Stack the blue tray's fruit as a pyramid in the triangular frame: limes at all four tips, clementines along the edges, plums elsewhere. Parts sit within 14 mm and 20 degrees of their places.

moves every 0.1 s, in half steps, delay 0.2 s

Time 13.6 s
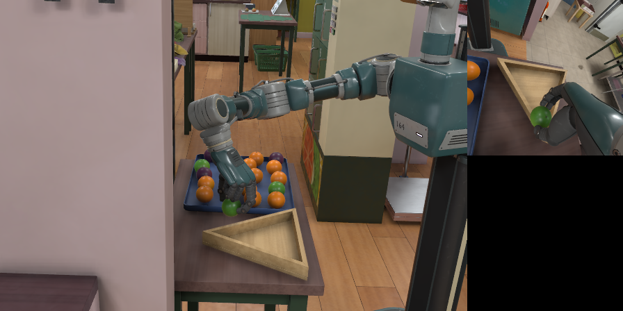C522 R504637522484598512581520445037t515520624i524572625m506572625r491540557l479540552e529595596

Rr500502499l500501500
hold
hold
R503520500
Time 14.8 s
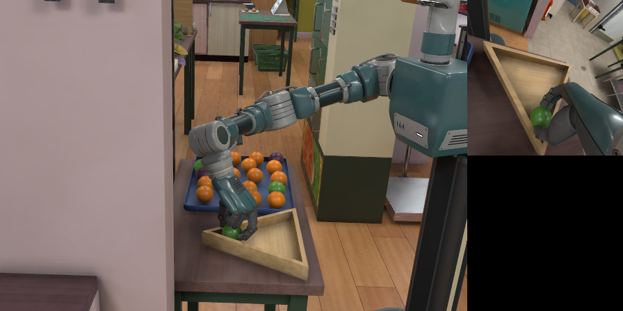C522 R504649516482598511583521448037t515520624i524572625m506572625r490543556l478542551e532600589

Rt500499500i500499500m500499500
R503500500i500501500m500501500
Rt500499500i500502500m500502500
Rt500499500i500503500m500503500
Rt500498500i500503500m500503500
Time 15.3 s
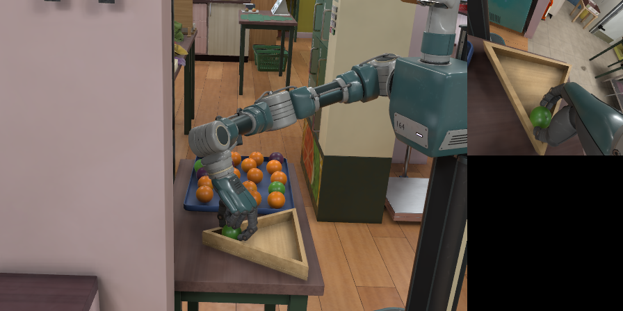C522 R504649516482598511583521448041t515517624i524573625m506573625r490543556l478542551e532600589

Rt500494500i500507500m500507500r500500503l501498502
Rt500496500r500499504l500499503
Rt500497500m500504500r500498507l501498505
Rl500500504
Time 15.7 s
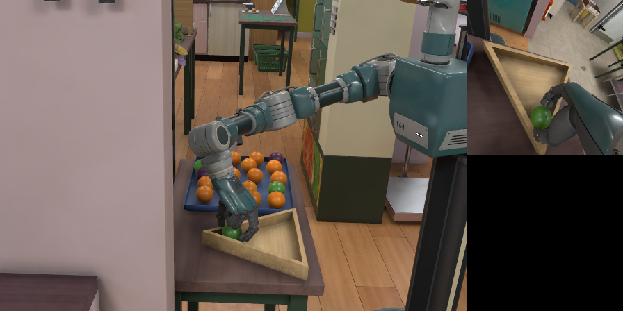C522 R504649516482598511583521448050t515514624i524578625m507579625r490542557l478541552e532600589

R504496498r500500503l500499502
R504490498r500500502l500500502
R502476501500504500500r500500502
R501458506500510500500
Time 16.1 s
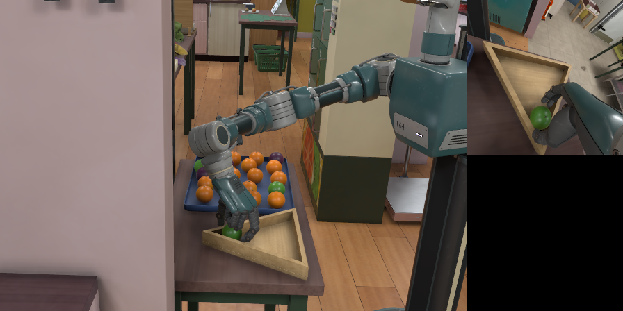C522 R504649516482598511583521448054t515512624i524581625m507581625r490541563l478540557e532600589

R500446526500518500500r500500502l500500501e485478539
R500442558500526500500
R496456588500532500500
R496482600500534500500l501500501
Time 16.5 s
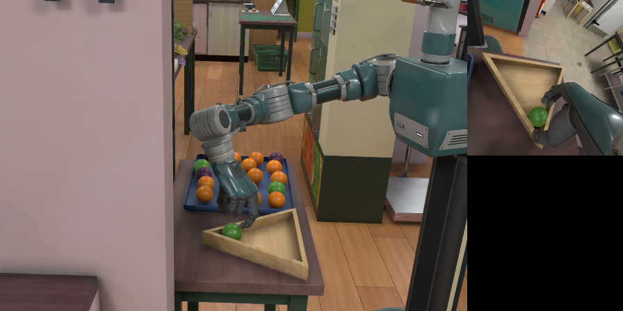C522 R504639520483598513577521440054t515512624i524581625m507581625r490541566l478540558e530597594

R495502605501532498500
R495508605501532498500l501499501
R495508605500532500500r500499500e518510610
R496508606500532500500e524500610
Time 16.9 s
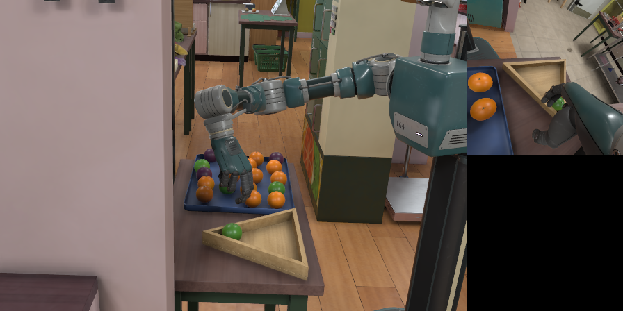C522 R503635539487598516562521424054t515512624i524581625m507581625r490541566l479540559e529599618

R496510606501534498500
R495512605501534498500
R495514592502528501500
R497516573502522501500
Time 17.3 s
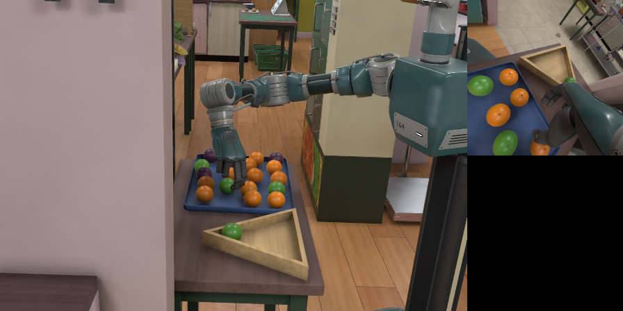C522 R501638566492598519538520410054t515512624i524581625m507581625r490540566l479539560e534600642

R500514546500514500500
R501506518
hold
hold
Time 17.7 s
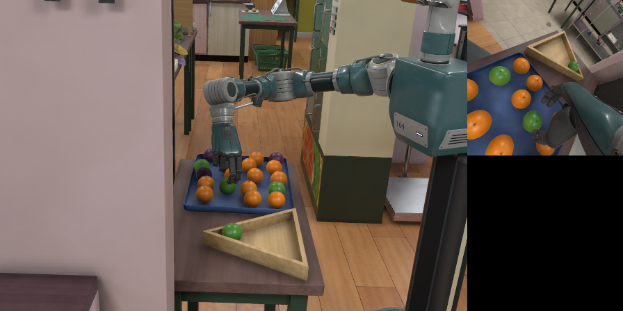C522 R501641580494598520525520405054t515512624i524581625m507581625r490540566l479539560e542600657

hold
R501526506t500505500i500495500m500495500
R498548509
R498546509t500505500i500495500m500495500
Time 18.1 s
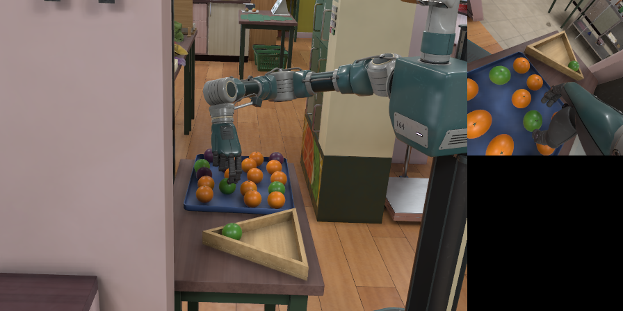C522 R500642580494598519525520405054t515512624i524581625m507581625r490540566l479539560e542600657

R499528504t500504500i500496500m500495500
Rt500504500i500496500m500495500
R503502500t500499500i500496500m500495500
Rt500501500i500501500m500499500
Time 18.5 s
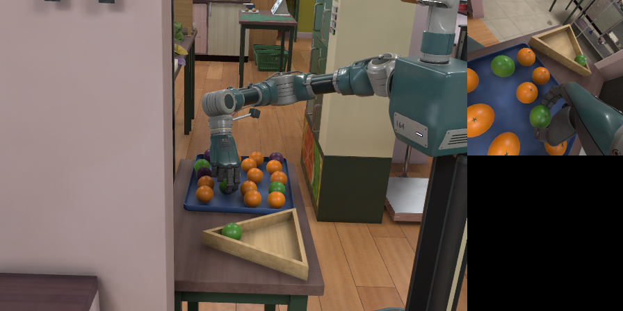C522 R500650582495598520525520405042t515518624i524574625m507575625r490540566l479539560e543603658

Rt500506499i499499500m500498499r500500499l500500499
Rt501512499i499497500m500497499r500500497l500500497
Rt501513498i499495499m500495498l501500497
R501494498t501511498r500500497
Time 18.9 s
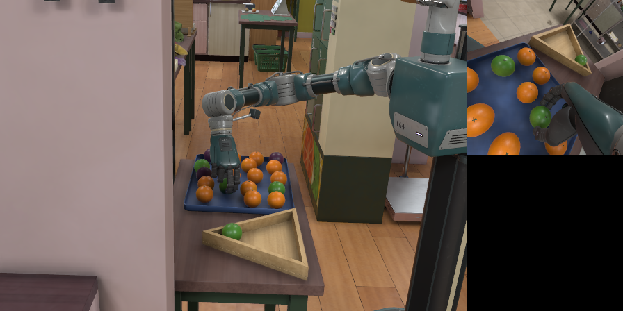C522 R500650582494598520525520405041t515518624i524574625m507573625r490540566l479539559e543603658

R502486497t501512498i500494499m500493498r500500497l501501497
R504466495500502500500r500500497
R509448489500504500500r500500497
R524438468500506500500r500500497l500500498
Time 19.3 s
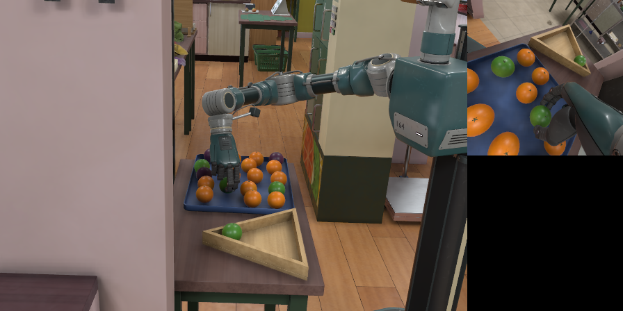C522 R500648581495598520525520405038t515520624i524573625m507573625r490540562l479539555e543603658

R543440445500510500500e483482482
R556458427502510501500e481490473
R562480419502510501500t500511498r500501498l500501498e479502461
R566494415500510500500e480510457
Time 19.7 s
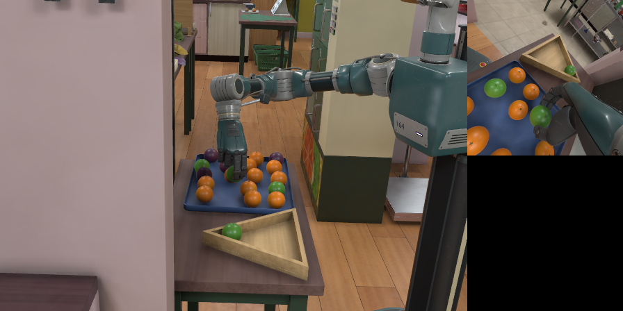C522 R506636573496598520520520404038t515520624i524572625m507573625r491540559l479540553e541599656

R566498415498510499500e480510451
R566498415498510499500r499501499l500501499
R566500415500510500500
R565504416500510500500
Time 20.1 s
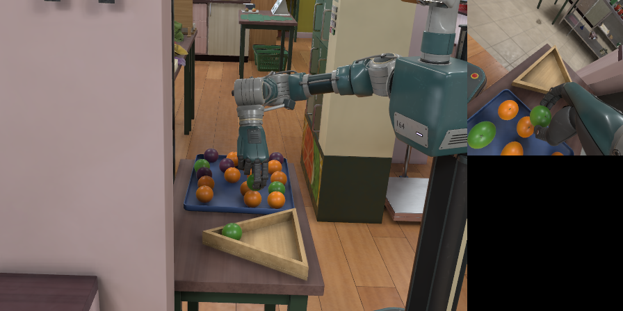C522 R518635557497598520513521403038t515520624i524572625m507573625r491540557l479541551e536600646

R561514421500510500500t501511498m499494499r500502499
R546526440500508500500
R531534463500506500500
R515524484
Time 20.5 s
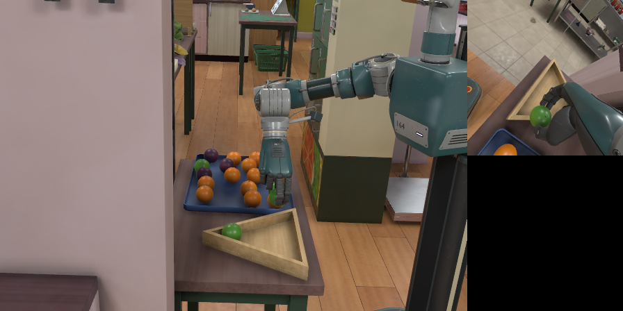C522 R531636539499598521506521402038t515520624i524572625m507573625r490542556l478541551e532603631

hold
hold
hold
R501522496
R499542494
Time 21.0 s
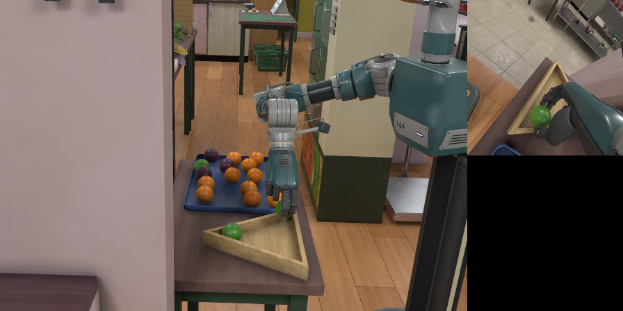C522 R535641534500598521503521402038t515520624i524572625m506573625r490543556l478541551e532606627

R501536496
R502520497
hold
hold
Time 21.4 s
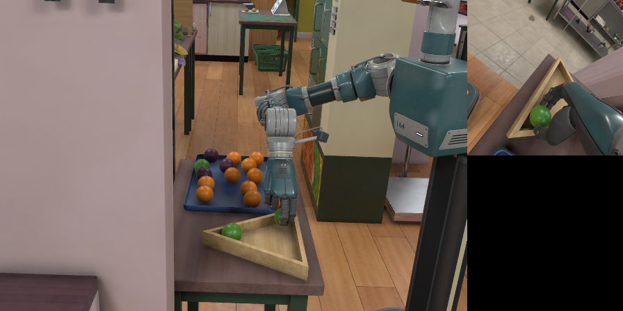C522 R535648533500598521504521402038t515520624i524572625m506573625r490543556l478541551e533609627

hold
R503500500t500506499i500497499m500497499
Rt499500500i500499500m500499500
Rt500499500i500501500m500501500
Rt500499500i500502500m500502500
Rt500498500i500503500m500503500
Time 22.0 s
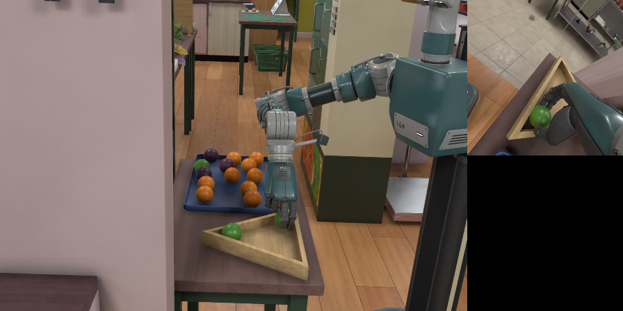C522 R535649533500598521504521402038t515519624i524572625m506573625r490543556l478541551e533610627

Rt500498500i500503500m500503500
Rt500494500i500506500m500507500r500500503l500500502
Rt500496500r500499504l500499503
Ri500504500r500498507l501498506
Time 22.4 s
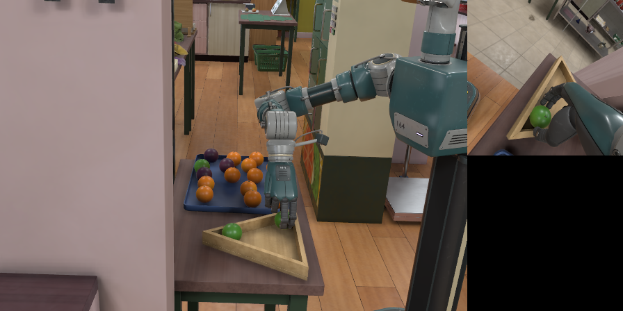C522 R535649533500598521504521402045t515516624i524576625m506577626r490543556l478541551e533610627

Rl500499504
R501496498r500501503
R501492498r500500502l500500502
R501484498499496502500r500500502
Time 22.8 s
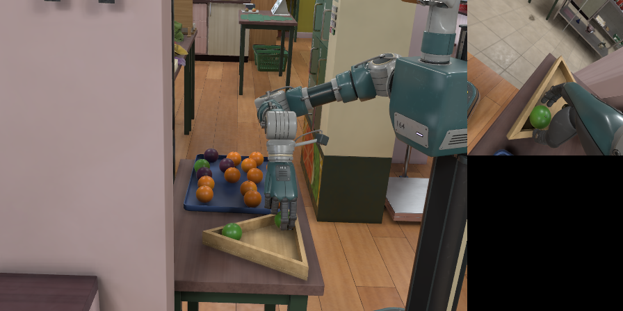C522 R535649533500598521504521402054t515513624i524581625m506582626r490541563l478540556e533610627

R502474501499490502500
R497464510500482500500l500500502
R491456521501474498500r500499501
R482460534500470500500
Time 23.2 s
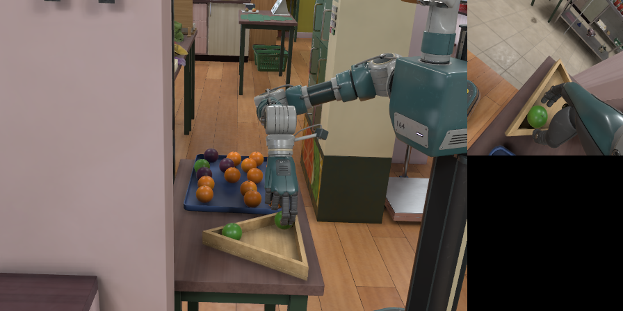C522 R535644533498598520509520402054t515512624i524581625m506582626r490541565l478540558e533608627

R477470543500468500500l501499501
R475484549500466500500
R474492550500466500500
R472498552500468500500
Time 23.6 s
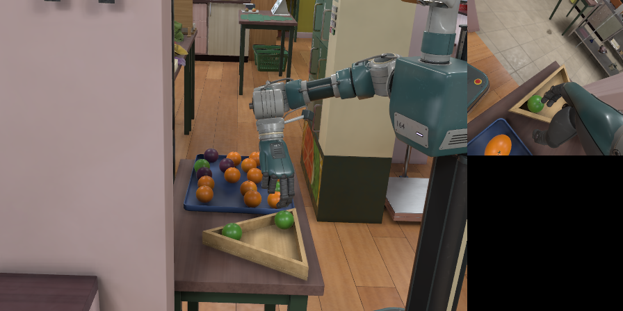C522 R530637541493598519531520407054t515512624i524581625m506582626r490540566l479539560e532604632

R474502553501468498500
R474506553503468500500
R472510552500466500500e506490528
R476514544500470500500
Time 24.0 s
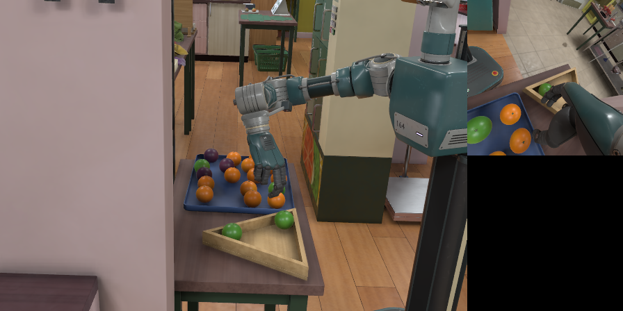C522 R524637553489598517553520418054t515512624i524581625m506582626r490540566l479539560e534602639

R486518532500478500500
R493516515502486501500
R499508504
hold
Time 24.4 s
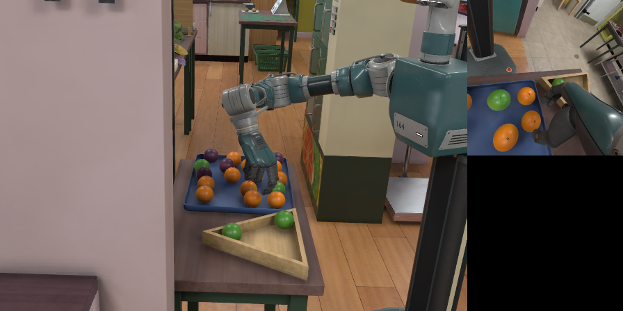C522 R519640562486598514568520429054t515512624i524581625m506582626r490540566l479539560e535601644

R503500500500500500500
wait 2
R500526503t500505500i500495500m500494499
R498548506
R495546506t500505500i500495500m500495500
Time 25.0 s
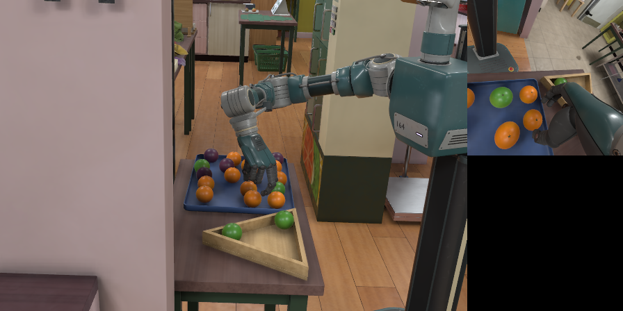C522 R518641562485598515569521431054t515512624i524581625m506582626r490540566l479539560e535602644

R498528503t500504500i500495500m500496500
R502512501t500504500i500495500m500496500
Rt500499500i500495500m500495500
Rt500501500i499500500m501500500
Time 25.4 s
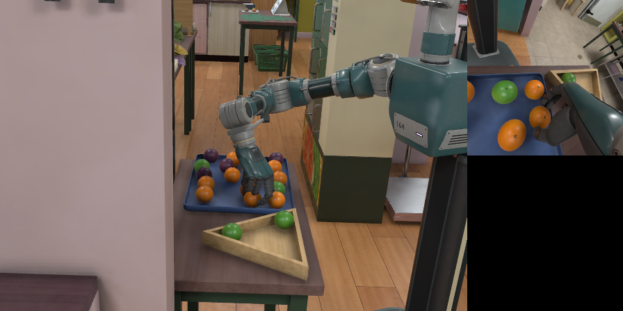C522 R517650563486598515569521430043t515518624i524575625m506576625r490540566l479539560e537605645

Rt501506500i499499500m500499500r500500499l500500499
Rt501512498i499498499m500498499r500500497l500500497
Rt501513498i500495499m500496499l501500497
R501494498t501511498m500495499r500500497
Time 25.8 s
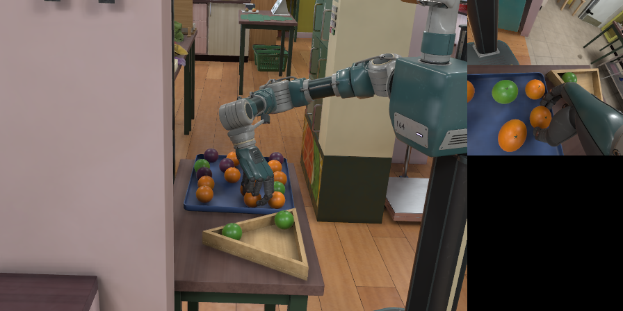C522 R517650564485598515569521430041t515517624i524573625m507574625r490540566l479539560e537605645

R502486497t501511498i500493499m500493498r500500497l501501497
R502470494500502500500i499493499
R501456486500506500500r500500497l500500498
R499448462500510500500r500500497l500500498
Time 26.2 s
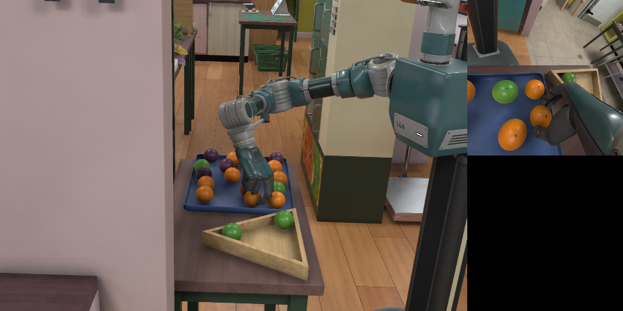C522 R517649564485598515569521430038t515520624i524573625m506573625r490540562l480539556e537605645

R499448436500512500500
R496462416500514500500
R496478411502514501500r499501498l500501498
R497488409502514501500e482488423
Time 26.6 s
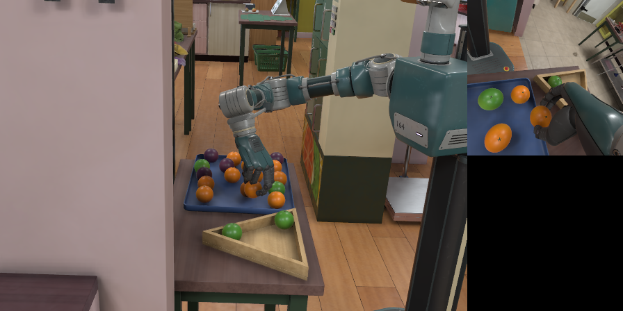C522 R517639556487598515564520426038t515520624i524572625m506573625r491540559l479540553e533602638

R495494408499514502500
R495502408499514502500
R497510412499514502500r500502499l500501499
R499522433499510502500
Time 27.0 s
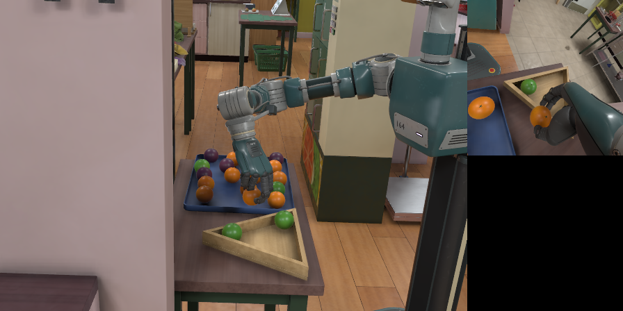C522 R516636539488598517557521421038t515520624i524572625m506573625r490541557l479540552e529600621

R501530460499508502500
R501522483
hold
hold
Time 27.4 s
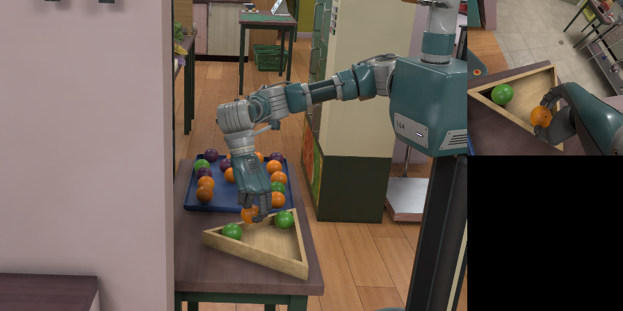C522 R514640522490598518549521415038t515520624i524572625m506573625r490542556l478541551e529601608

hold
R503522500
R503544500
R502538501
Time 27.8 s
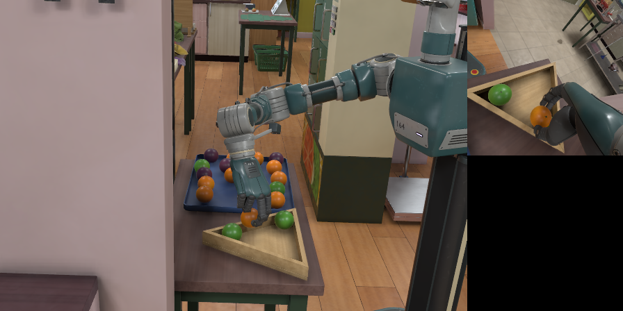C522 R514642521490598518548520415038t515520624i524572625m506573625r490542556l478541551e529602608

R501520498
hold
R503502500
hold
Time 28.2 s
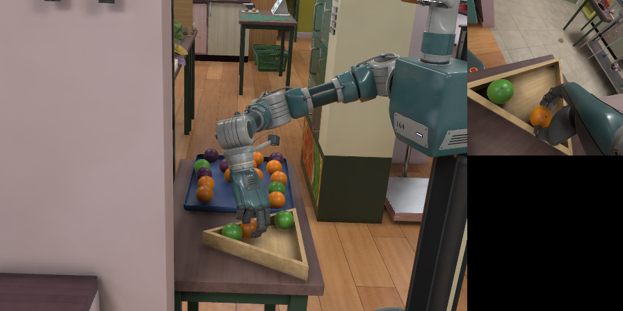C522 R514649521490598518548520415038t515520624i524572625m506573625r490542556l478541551e530605608

hold
Rt500509498i500496499m500496499
Rt500503500i500499500m500499500
R503500500t500499500i500501500m500501500
Rt500499500i500501500m500501500
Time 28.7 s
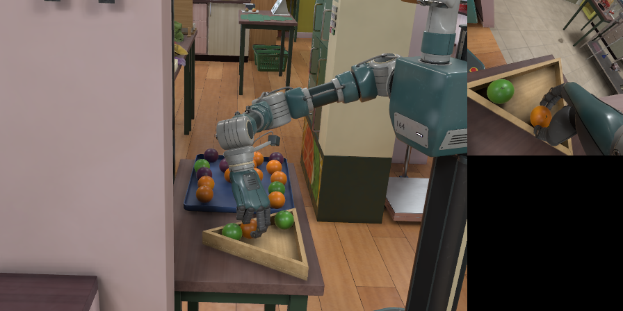C522 R514649521490598518548520415038t515520624i524572625m506573625r490542556l478541551e531606608

Rt500498500i500502500m500502500
Rt500498500i500503500m500503500
Rt500495500i500507500m500506500r500499501l500499501
Rt500495500m500506500r500497503l501497503
Ri500505500r500498506l501498505
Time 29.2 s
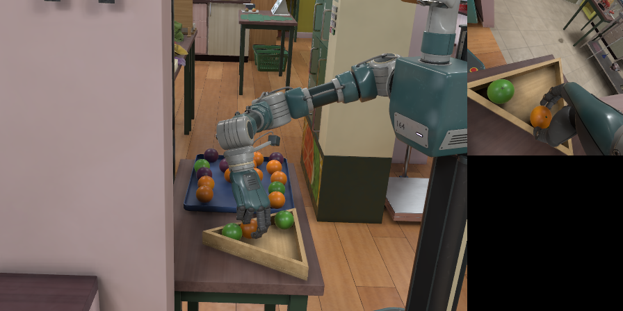C522 R514649521490598518548521415043t515517624i524574625m507575625r490542556l478541551e531606608

Rt501499500
hold
R502494497r500500502l500500502
R504486498r500500502
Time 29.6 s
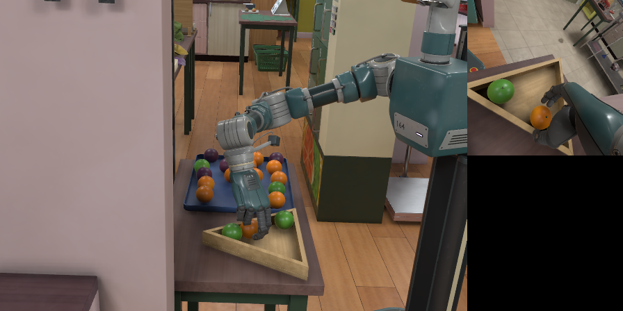C522 R514649521490598518548521415054t514512624i524581625m507581625r490540560l479539555e531606608

R505472504500496500500r500500502l500500502
R507458513500492500500r500500502
R519452535500488500500r500500502l500500502e491476531
R533456558500484500500r500500502
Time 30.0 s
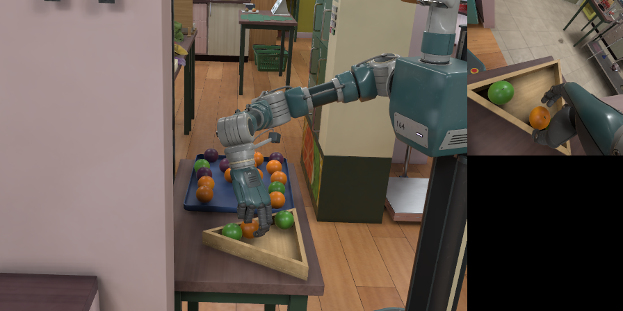C522 R515646521490598518549521416054t515512624i524581625m507581625r490540563l478539557e530604608

R541472575500482500500
R543490581501480498500
R543502581501480498500
R543506581501482498500l501500500
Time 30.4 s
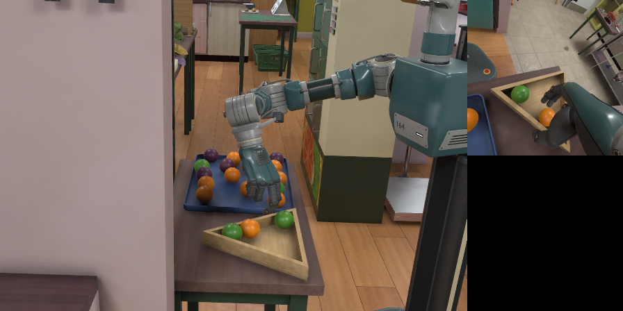C522 R520637533487598516558520421054t515512624i524581625m507581625r490540566l478539559e529601619

R545508583501482498500
R543508579501482498500
R535512565501484498500
R527514546501490498500
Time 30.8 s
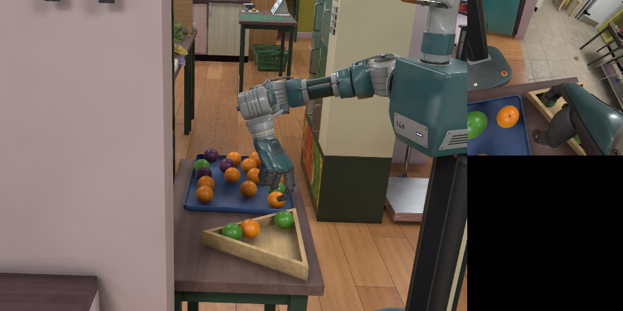C522 R529638551485598514569521431054t515512624i524581625m507581625r490540566l479539559e533603636

R514510524500496500500
R505504506500498500500
hold
hold
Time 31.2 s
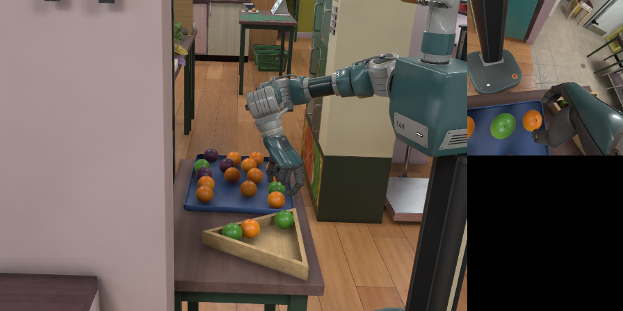C522 R535641562484598513575520437054t515512624i524581625m507581625r490540566l479539559e537604646

hold
R499526502t500503500i500497500m500497500
R495550504t500505500i500495500m500495500
R495546504t500505500i500495500
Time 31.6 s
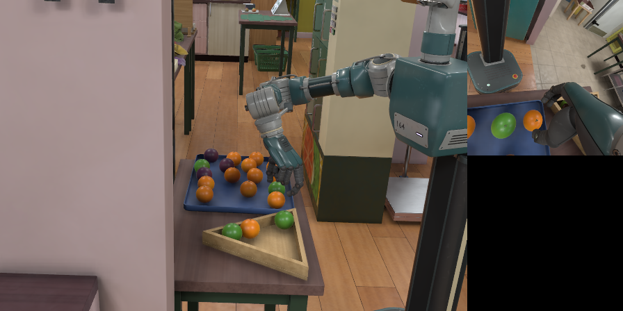C522 R535641562484598513575520437054t515512624i524581625m507581625r490540566l479539559e537604646

R496528502t500504500i500495500m500495500
Rt500504500i500495500m500495500
R503502500t500499500i500495500m500495500
R503500500i500495500m500501500
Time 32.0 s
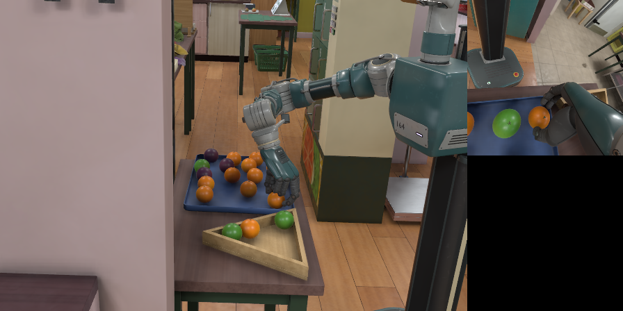C522 R533650563484598513575520437044t515517624i524576625m507576625r490540566l479539559e539607647

Rt500504500i499499500m500499500
Rt500511499i499499500m500497499r500501498l500500498
R503498500t501515498i499498499m500495499r500500497
R503494500t501510498m500496499l501500497
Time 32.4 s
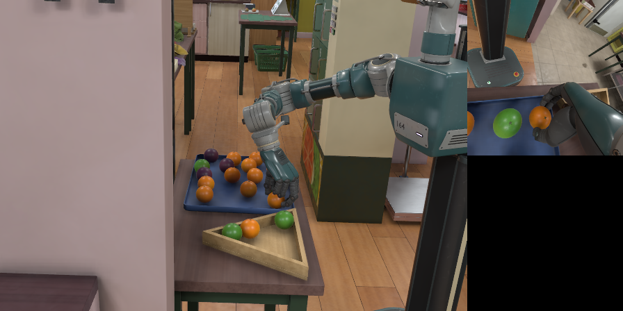C522 R533650563484598513575520437042t515516624i524572625m507574625r490540566l479539559e539607647

R502486497t501510499i500494499m500494499r500500497e496488499
R500468490500504500500r500500497l501501497
R497454480502510501500r500500497
R491448453502516501500t500511498r500500497l500500498
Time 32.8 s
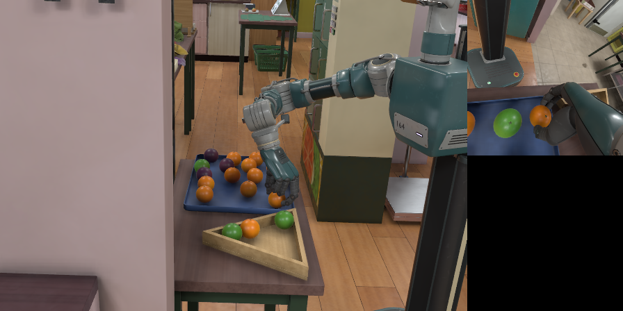C522 R533650563484598513575520437038t515520624i523573625m507573625r490540563l479539557e538606647

R485452425500520500500t501512498r500500497l500500498
R481462407500522500500m499494498l500500498
R479474403500524500500r500501498l500501498
R480488401499524502500
